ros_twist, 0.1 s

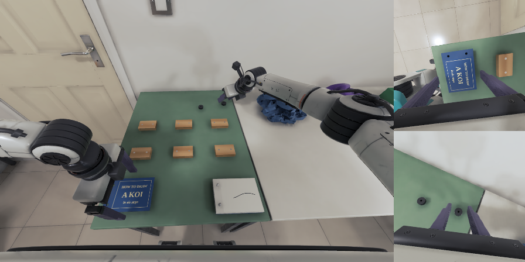R 765 -149 42, 57 23 -79, 38 -93 0, 50. L 283 216 59, 0 -1 -100, 100 4 0, 128. Base. Head 0 50. Camera 147 0 509, 64 0 -77, 0 -100 0

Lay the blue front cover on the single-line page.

right_twist: {linear: {x: 0.000, y: 0.000, z: 0.000}, angular: {x: 0.00, y: 0.00, z: 0.00}}
right_gripper: {position: 0.050}
left_twist: {linear: {x: -0.008, y: 0.074, z: -0.040}, angular: {x: 0.00, y: 0.00, z: 0.00}}
left_gripper: {position: 0.128}
cmd_vel: {linear: {x: 0.000, y: 0.000}, angular: {z: 0.00}}
head: {pan: 0.00, tilt: 0.00}
